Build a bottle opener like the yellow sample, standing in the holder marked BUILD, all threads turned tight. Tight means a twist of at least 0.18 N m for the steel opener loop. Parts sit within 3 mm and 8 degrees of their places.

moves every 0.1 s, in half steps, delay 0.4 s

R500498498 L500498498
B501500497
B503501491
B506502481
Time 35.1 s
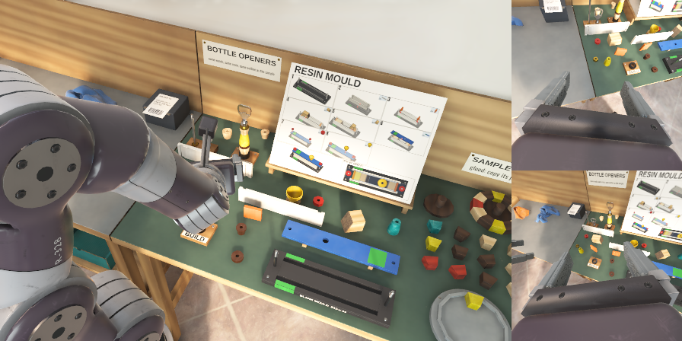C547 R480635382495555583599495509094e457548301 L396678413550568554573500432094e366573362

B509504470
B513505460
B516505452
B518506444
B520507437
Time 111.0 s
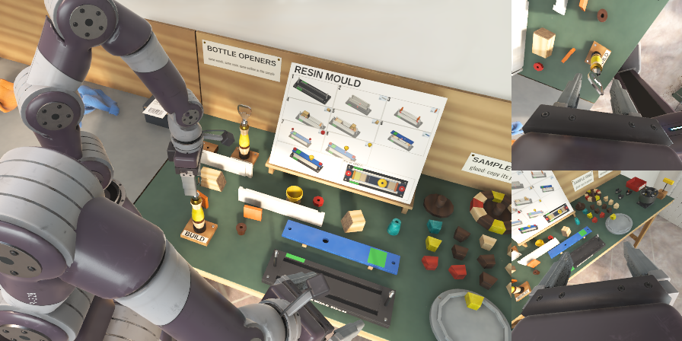C547 R535655324568555548560495420094e455568301 L465689415500600500505500400053e435571398

hold
hold
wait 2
L498500500500546500500
L498500500500592500500
L498500500500614500500
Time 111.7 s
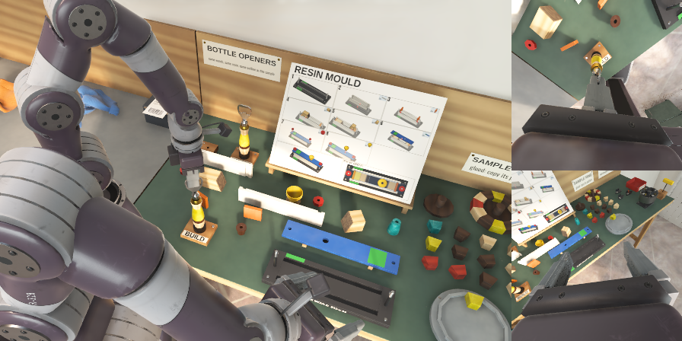C547 R535655324568555548560495420094e455568301 L465689415500600500528500404002e435571398

L500500500500616500500e507496503
Re500500500 L500500498498616500500
L500500498498616500500
L500500498498616500500
L500500498498616498500
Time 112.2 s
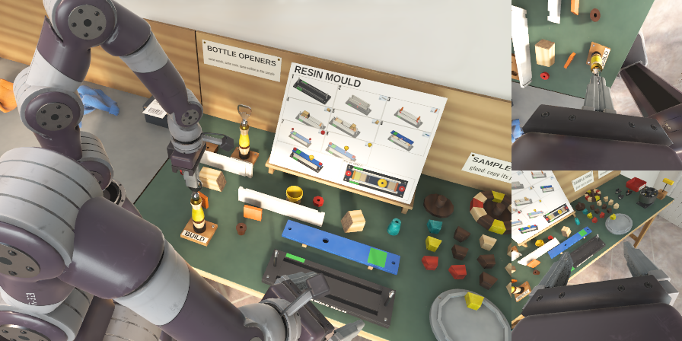C547 R535655324568555548560495420094e455568301 L465689415500600501457501410002e435571398

L500500498496616499500
L500500498496616501500
L500500498496614501500
L500500498496616501500
L497500496496616503500
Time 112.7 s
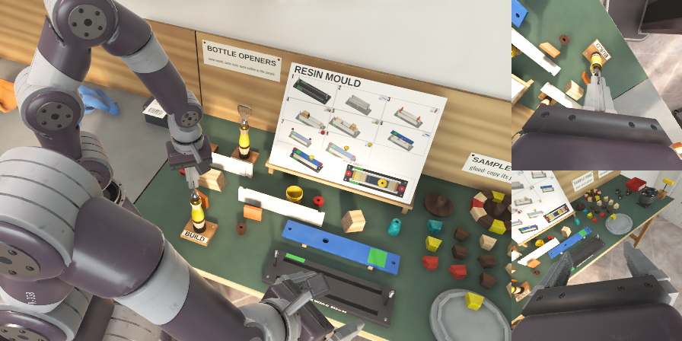C547 R535655324568555548560495420094e455568301 L465689416500600502402500482002e435571398

L497500496498616502500
L496500499498616502500
L496500499498618502500
L498500498498618502500
L498500500498616502500
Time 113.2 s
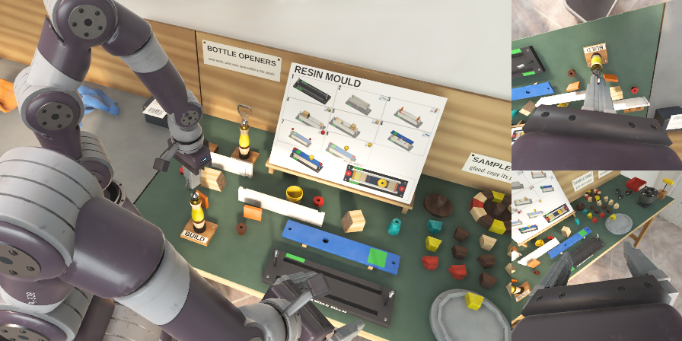C547 R535655324568555548560495420094e455568301 L466689415501600501443500582002e435571398

L498500500498616502500
L498500500500616502500
L498500500500616502500
L498500500500616500500e505498503
L498500500500616500500
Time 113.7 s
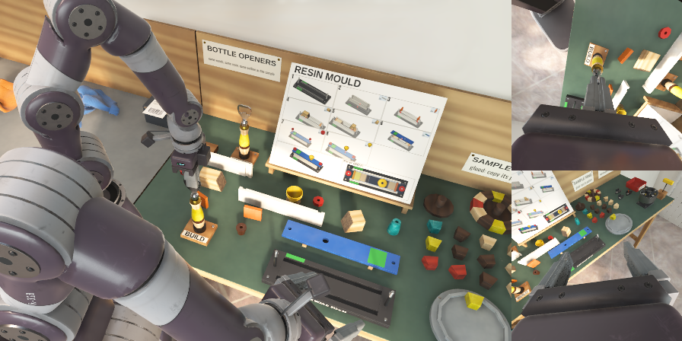C547 R535655324568555548560495420094e455568301 L465689415501600500542500591002e435571398

L500500500498616500500
L500500500498616500500
L500500498498616500500
L500500498498616498500
L498500498496608501540
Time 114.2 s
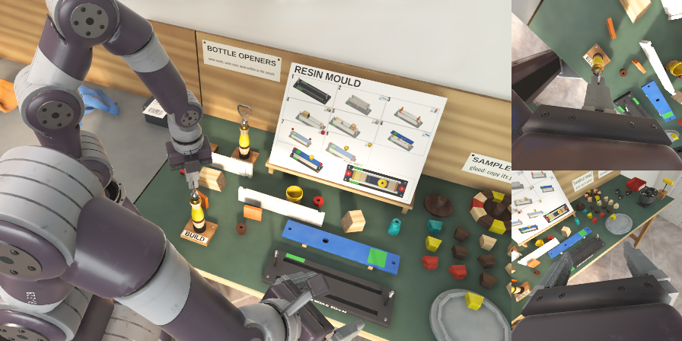C547 R535655324568555548560495420094e455567301 L465689415500600501598500519002e436571398

L498500498496564501540
L500498498498512500531
L500498500500454500500
L500500500500410500500
L500500500500388500500
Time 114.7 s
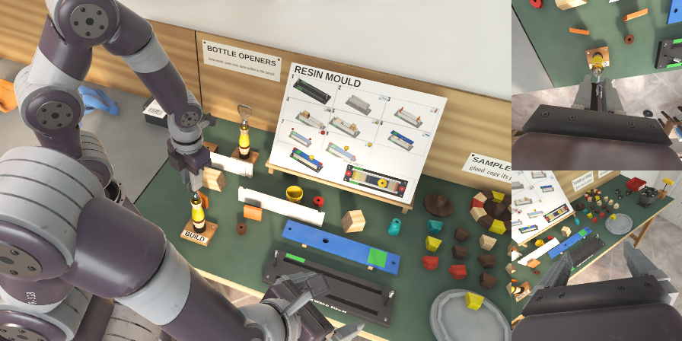C547 R535655324568555548560495420094e455568301 L465689415500600501570501429038e436571398

L500498500500386500500
L500498500502386500500
L500500500502386500500
L498500498500386502500
L498498500500386500500
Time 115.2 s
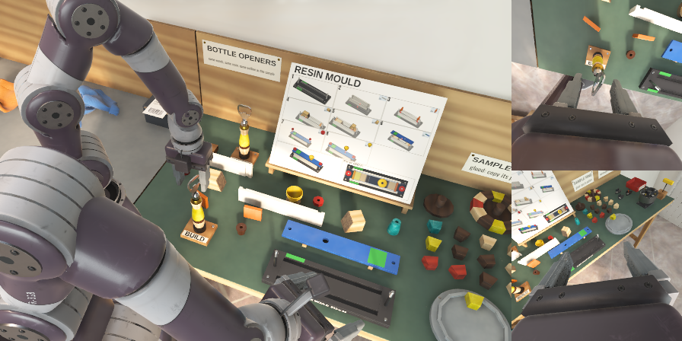C547 R535655324568555548560495420094e455568301 L465689415500600500600500491053e436571399

L500498500500384500500
L500500500500386500500
L500500498500386502500
L498500498502386502500
L498498500502386500500
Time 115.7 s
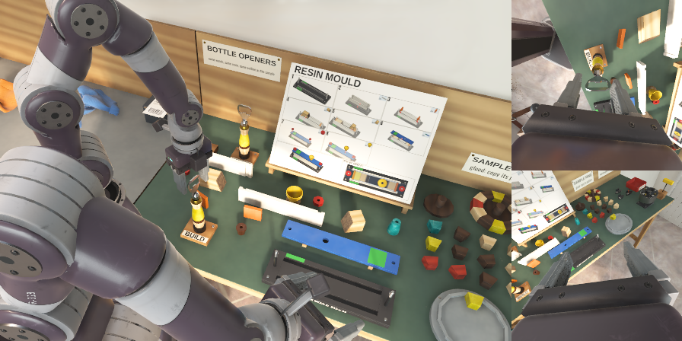C547 R535655324568555548560495420094e455568301 L465689415500600500567500574053e436571398

L500498500502386500500
L500500500500386500500
L500500500500384500500
L498500500500384500500
L500498500502386500500
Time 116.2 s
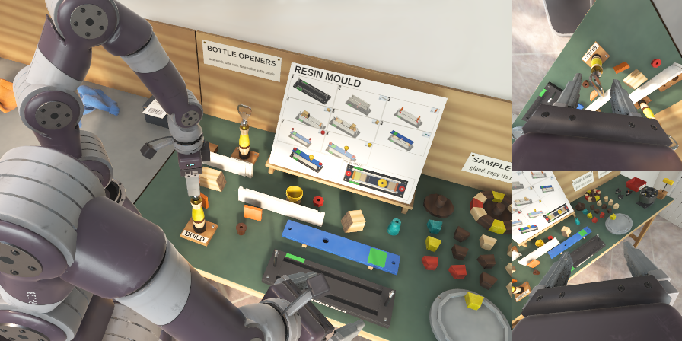C547 R535655324568555548560495420094e455568301 L465689415500600501461499592053e436571398

L500498498502386500500
L500498498502386500500
L498500500500386500500
L500500500500386500500
L500500500502384500500
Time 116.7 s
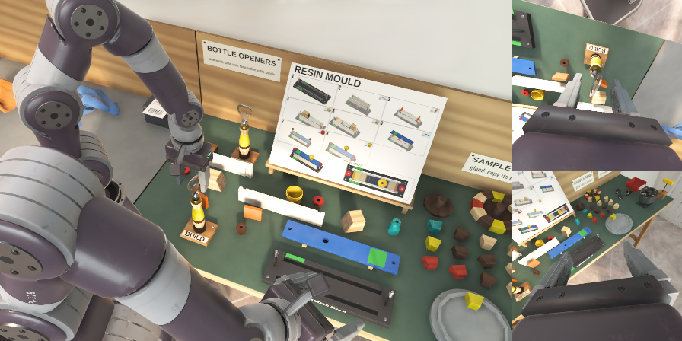C547 R535655324568555548560495420094e455568301 L465689415500600501403500524053e436571398

L500498500502386500500
L498498500502386500500
L498498500500384500500
L500500500502386500500
L500500500502392500460
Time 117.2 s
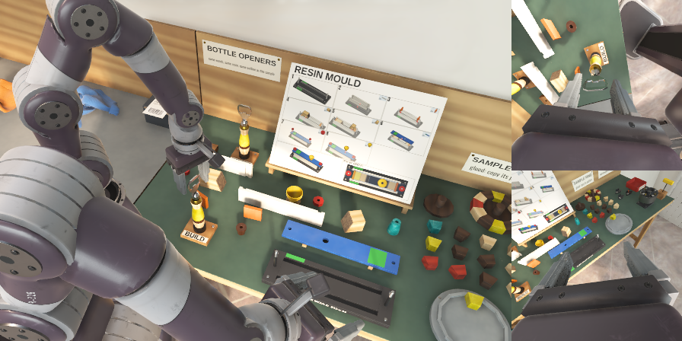C547 R535655324568555548560495420094e455568301 L465689415500600501430500429053e436572398

L500500500500428500460
L498498500500466500460
L500498500500490500482
hold
hold
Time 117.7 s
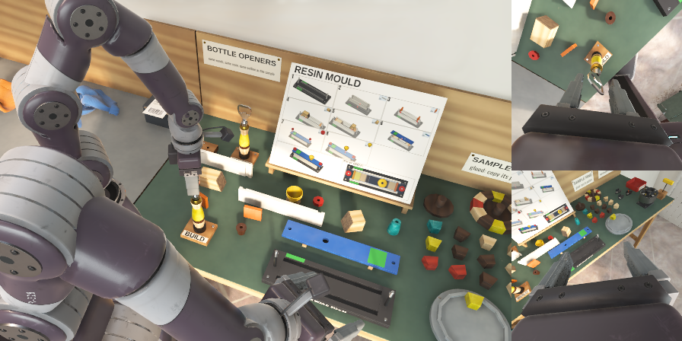C547 R535655324568555548560495420094e455568301 L465689415500600500524500403018e436572398

hold
hold
hold
L498500498500548500500
L498500498500594498500
L500500498498614498500
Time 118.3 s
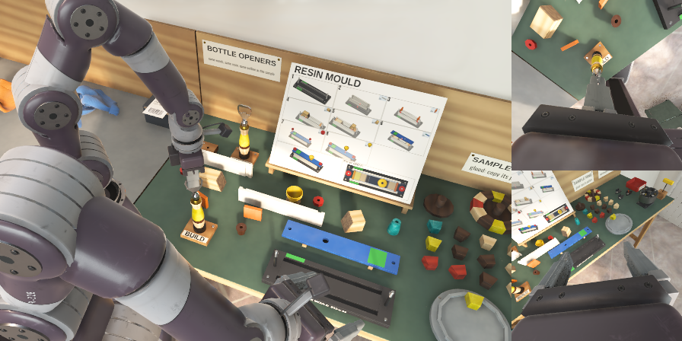C547 R535655324568555548560495420094e455568301 L465689415500600500529500404002e436572398

L500500500498614500500
L500500500498616500500
L500500498498616500500
L500500498496616501500
L500500498496616501500
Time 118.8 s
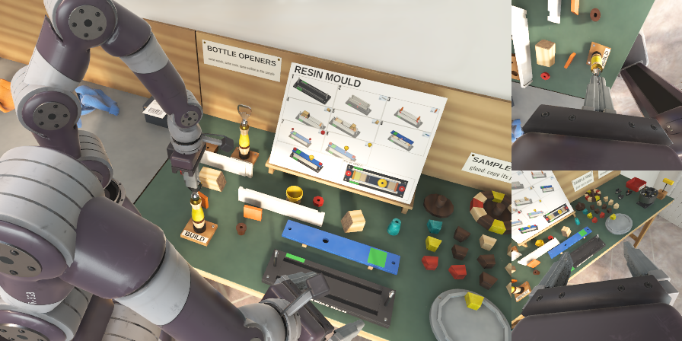C547 R535655324568555548560495420094e455568301 L465689415500600501466501406002e435572398

L500500498496616501500e505498505
Re496502501 L499500496496616501500
L497500496496616501500e505500505
Re494506501 L497500496496616503500
L497500496496616503500e507500505
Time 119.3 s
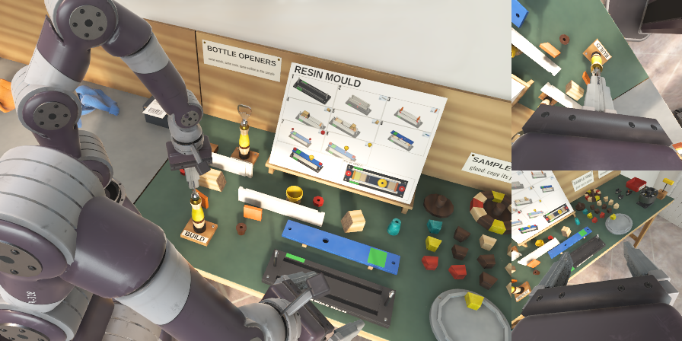C547 R535655324568555548560495420094e455568301 L466689416500600502402501482002e435572398

L495500497496616503500
L496500499498616502500
L496500499499616504500
L496500499501616504500
L496500501500616502500
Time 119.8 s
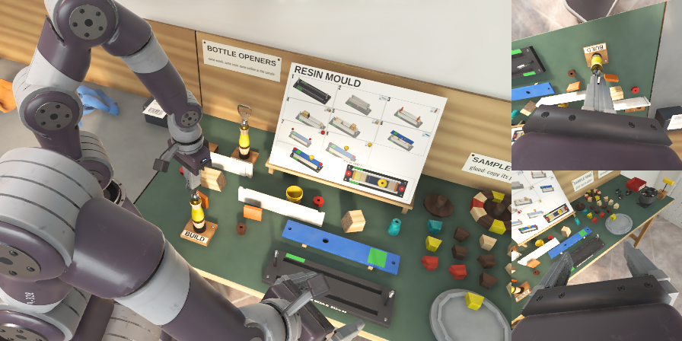C547 R535655324568555548560495420094e455568301 L466689415502600501443500582002e436571398

L498500500500616502500
L498500500500616502500
L498500500500616502500
L500500502500616500500
L500500502500616500500
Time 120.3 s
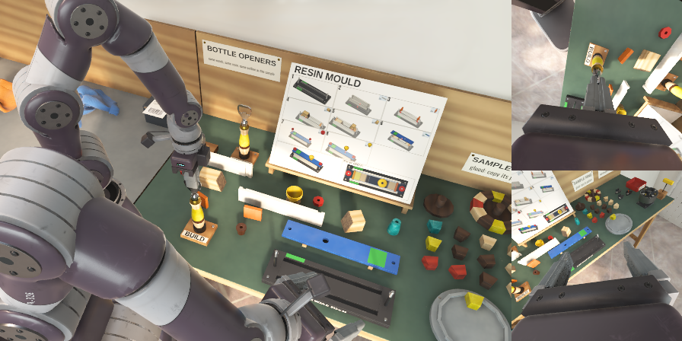C547 R535655324568555548560495420094e455568301 L465689415501600500533500595002e436571398

L500500500500616498500
L500500498498616498500
L500500498498616500500
L500500498498616500500
L500500498496606501540
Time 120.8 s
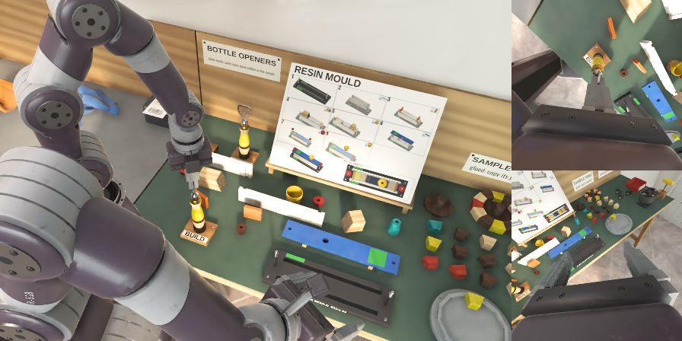C547 R535655324568555548560495420094e455568301 L465689415499600501598500519002e436571399

L498500498496564501540
L500498500498512500534
L500498500500454500500
L500500500500410500500
L500500500500390500500
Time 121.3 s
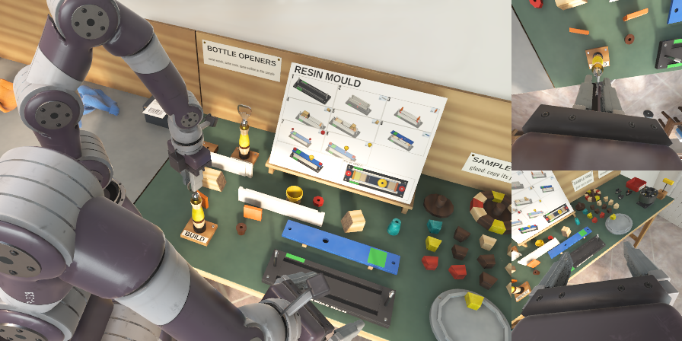C547 R535655324568555548560495420094e455568301 L465690415500600501568501427042e436571398

L500498500502386500500
L500498500502386500500
L498500498502384500500
L498500500500386500500
L500498500500386500500
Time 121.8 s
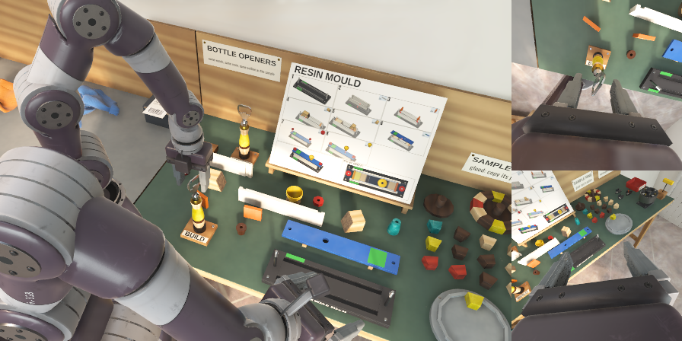C547 R535655324568555548560495420094e455568301 L465689415500600500600500491053e436572399

L500498500502386500500
L500500500502384500500
L500500498500386500500
L500500500500386500500
L498498500500386500500
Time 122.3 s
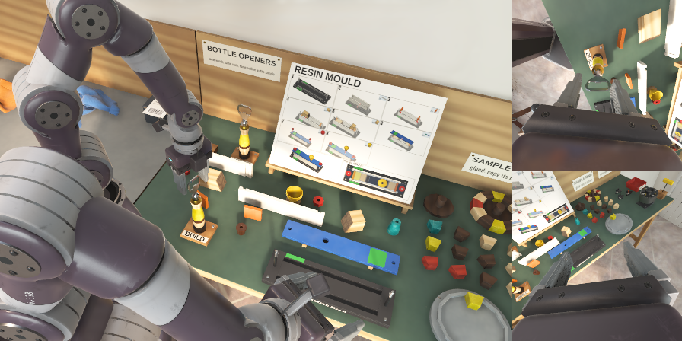C547 R535655324568555548560495420094e455568301 L465689415500600500567500574053e436572399

L498498500500386500500
L500498498500386500500
L500500500500386502500
L500500500500386502500
L500500500502386500500
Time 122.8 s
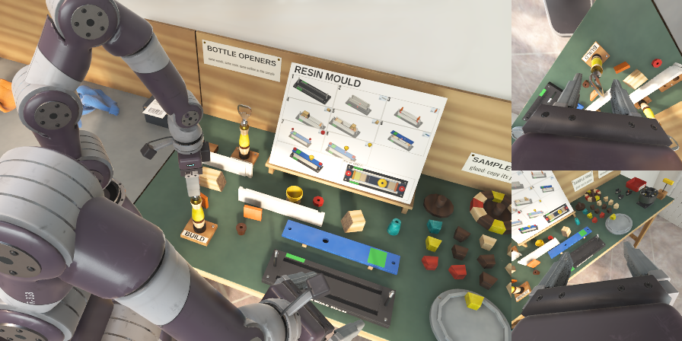C547 R535655324568555548560495420094e455568301 L465689415500600500461500592053e436572398

L498500498502386500500
L498498498502384500500
L500498500500386500500
L500498500500386500500
L498500500502386500500
